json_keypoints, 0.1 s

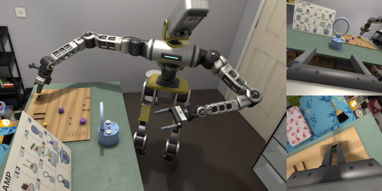R 305 -745 68, 8 -39 -92, -98 -20 0, 15. L 418 13 129, 40 -89 -21, -91 -41 -1, 110. Base. Camera 1208 40 798, -82 -13 -56, -22 97 9
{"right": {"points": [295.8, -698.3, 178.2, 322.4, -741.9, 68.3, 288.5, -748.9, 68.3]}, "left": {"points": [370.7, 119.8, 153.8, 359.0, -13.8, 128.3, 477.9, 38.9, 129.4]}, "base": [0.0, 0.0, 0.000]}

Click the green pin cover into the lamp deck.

{"right": {"points": [294.5, -641.3, 201.4, 313.4, -686.1, 91.3, 293.5, -690.1, 91.4]}, "left": {"points": [370.7, 120.1, 153.8, 359.1, -13.4, 128.3, 477.9, 39.3, 129.4]}, "base": [0.1, 0.0, 0.000]}
